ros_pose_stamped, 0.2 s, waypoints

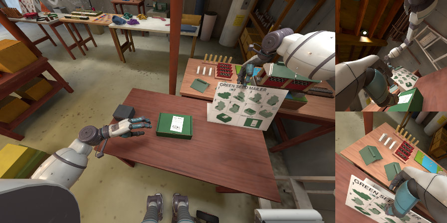R 694 -483 273, -45 8 -89, 87 -17 -46, 50, tips 21 23 153, 30 93 155, 6 93 154. L 396 123 204, 25 -77 -58, -18 56 -81, 60, tips 21 -18 153, 30 -98 155, 6 -98 154. Base. Head 0 54. Camera 120 0 745, 59 0 -81, 0 -100 0
right_pose: {position: {x: 0.6939, y: -0.4830, z: 0.2727}, orientation: {x: -0.751, y: -0.616, z: 0.152, w: 0.181}}
right_gripper: {position: 0.0497}
right_thumb: {thumb_x: 0.0212, thumb_y: 0.0228, thumb_z: 0.1530}
right_index: {index_x: 0.0302, index_y: 0.0928, index_z: 0.1545}
right_middle: {middle_x: 0.0058, middle_y: 0.0929, middle_z: 0.1541}
left_pose: {position: {x: 0.3958, y: 0.1231, z: 0.2036}, orientation: {x: -0.136, y: 0.880, z: -0.450, w: 0.070}}
left_gripper: {position: 0.0599}
left_thumb: {thumb_x: 0.0210, thumb_y: -0.0179, thumb_z: 0.1533}
left_index: {index_x: 0.0298, index_y: -0.0981, index_z: 0.1547}
left_middle: {middle_x: 0.0061, middle_y: -0.0983, middle_z: 0.1544}
base: {forward: 0.0000, left: 0.0000, turn_left: 0.000}
head: {pan: 0.000, tilt: 0.942}

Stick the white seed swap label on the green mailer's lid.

right_pose: {position: {x: 0.6839, y: -0.4799, z: 0.2537}, orientation: {x: -0.751, y: -0.616, z: 0.151, w: 0.182}}
right_gripper: {position: 0.0501}
right_thumb: {thumb_x: 0.0213, thumb_y: 0.0223, thumb_z: 0.1529}
left_pose: {position: {x: 0.3960, y: 0.1231, z: 0.2035}, orientation: {x: -0.136, y: 0.880, z: -0.450, w: 0.071}}
left_gripper: {position: 0.0598}
left_thumb: {thumb_x: 0.0211, thumb_y: -0.0182, thumb_z: 0.1533}
left_index: {index_x: 0.0298, index_y: -0.0978, index_z: 0.1547}
left_middle: {middle_x: 0.0061, middle_y: -0.0984, middle_z: 0.1543}
